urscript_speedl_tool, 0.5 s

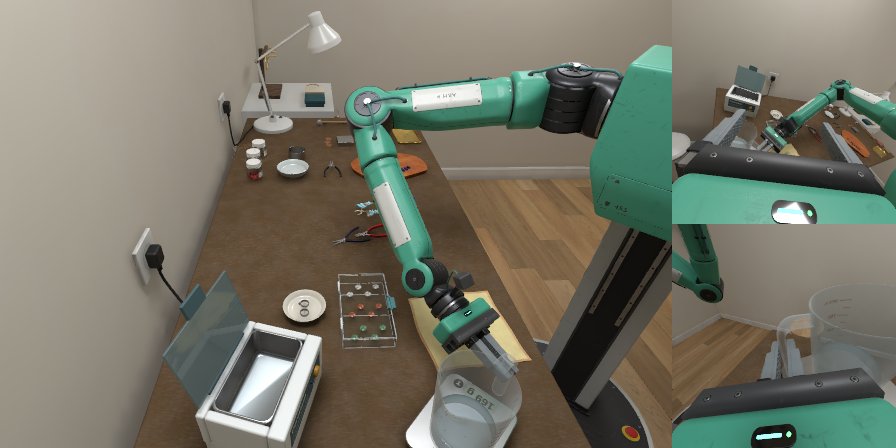R 295 592 405, 55 26 -79, -81 -5 -58, 9. L 418 293 350, -90 19 40, 35 -22 91, 110. Camera 1498, 1 59 81, 100 -2 0

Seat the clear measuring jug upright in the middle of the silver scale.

speedl(in_tool([-0.001, 0.000, -0.009, 0.00, 0.00, 0.01]), a=5) # right
rq_move(184) # right
speedl(in_tool([0.000, 0.000, 0.000, 0.00, 0.00, 0.00]), a=5) # left
rq_move(0) # left
